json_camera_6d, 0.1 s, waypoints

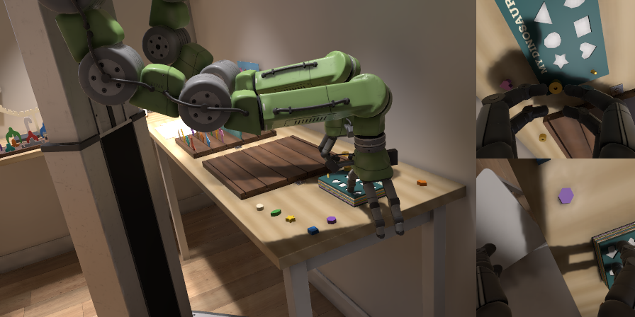R 286 113 908, 16 91 39, -6 -38 92, 126, tips 19 -94 133, 18 95 133, -18 95 133, -18 -94 134. L 283 16 1123, 16 90 41, -99 15 7, 21, tips 18 19 130, 18 -19 130, -18 -18 131, -18 19 131. Base. Camera 454, -16 -93 -34
{"right": {"position": [0.286, 0.113, 0.908], "rotation": [-0.985, 0.172, 0.006, -0.061, -0.381, 0.923], "gripper": 0.126, "thumb": [0.019, -0.094, 0.133], "index": [0.018, 0.095, 0.133], "middle": [-0.018, 0.095, 0.133], "ring": [-0.018, -0.094, 0.134]}, "left": {"position": [0.283, 0.016, 1.123], "rotation": [0.000, 0.412, -0.911, -0.987, 0.147, 0.067], "gripper": 0.021, "thumb": [0.018, 0.019, 0.130], "index": [0.018, -0.019, 0.130], "middle": [-0.018, -0.018, 0.131], "ring": [-0.018, 0.019, 0.131]}, "base": [0.000, 0.000, 0.000]}

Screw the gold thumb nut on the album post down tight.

{"right": {"position": [0.285, 0.123, 0.910], "rotation": [-0.987, 0.161, 0.017, -0.037, -0.327, 0.944], "gripper": 0.126, "thumb": [0.019, -0.094, 0.133], "index": [0.018, 0.088, 0.137], "middle": [-0.018, 0.087, 0.137], "ring": [-0.018, -0.094, 0.133]}, "left": {"position": [0.274, 0.018, 1.121], "rotation": [0.493, 0.291, -0.820, -0.862, 0.292, -0.415], "gripper": 0.022, "thumb": [0.018, 0.018, 0.129], "index": [0.018, -0.019, 0.131], "middle": [-0.018, -0.018, 0.131], "ring": [-0.018, 0.018, 0.131]}, "base": [0.000, 0.000, 0.000]}
